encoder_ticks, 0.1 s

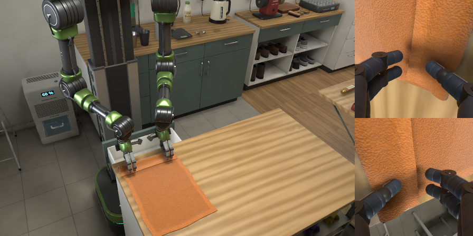R joints -25 -15 99 5 -96 25, 374 -104 834, 46 0 -89, 89 -1 46, 31, tips 0 -25 145, 12 23 147, -12 23 147. L joints -27 -14 98 5 -96 26, 376 93 835, 46 0 -89, -89 1 -46, 30, tips 0 24 146, 12 -22 146, -12 -23 147. Torso joints 767. Base. Camera 1314 -364 1901, -69 37 -62, 46 89 2
1766,1883,3172,2110,958,2334,31,0,-25,145,12,23,147,-12,23,147,1744,1893,3164,2110,958,2349,30,0,24,146,12,-22,146,-12,-23,147,767,0,0,2048

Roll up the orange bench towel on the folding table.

1761,1876,3178,2099,985,2338,41,0,-31,145,12,27,147,-12,27,147,1738,1886,3172,2098,983,2353,38,0,27,146,12,-26,146,-12,-27,147,767,0,0,2048
